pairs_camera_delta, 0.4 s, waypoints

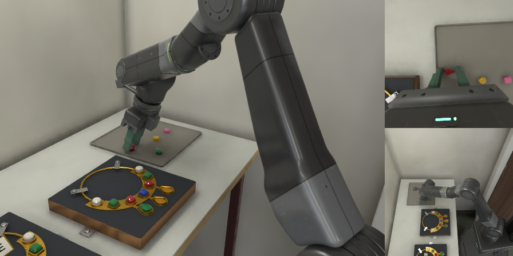R -166 42 999, -36 78 51, 41 -36 84, 34. Base. Camera 1286, 5 -91 -42

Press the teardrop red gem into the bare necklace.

position x=+0 y=+0 z=+0 rotation rx=-0.1 ry=+0.1 rz=-0.4 grip=-34 | base forward=+0 left=+0 turn_left=+0.0
